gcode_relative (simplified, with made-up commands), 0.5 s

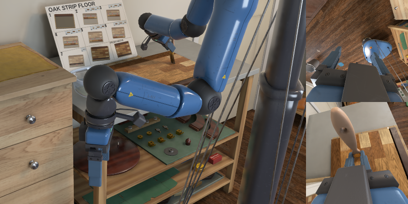R 249 -680 918, -50 -53 -68, -72 69 -1, 22. L 381 457 1008, 0 0 -100, 0 -100 0, 94. Base. Camera 232 1308 1626, 4 -89 -45, -99 -7 7

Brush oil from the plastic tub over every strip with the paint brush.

T1 G91 G1 X104.1 Y107.9 Z1.1 A4.5 B-3.9 C-0.2 S0.0
